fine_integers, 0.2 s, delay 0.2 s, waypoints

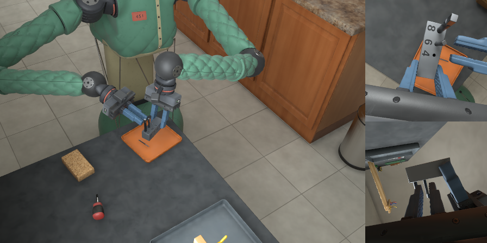R 756 -296 169, 85 47 -23, -48 88 1, 13. L 767 -241 142, 14 -23 -96, -86 -50 0, 30. Camera 1574 -621 1057, -60 36 -71, 46 88 5
75562,-29632,16928,-4394,17597,3644,1262,76657,-24077,14212,25886,-14906,3619,2974

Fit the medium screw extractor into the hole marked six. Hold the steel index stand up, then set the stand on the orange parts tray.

67243,-32661,18720,-4405,17590,3587,1262,74032,-22642,13205,27139,-12713,3984,18
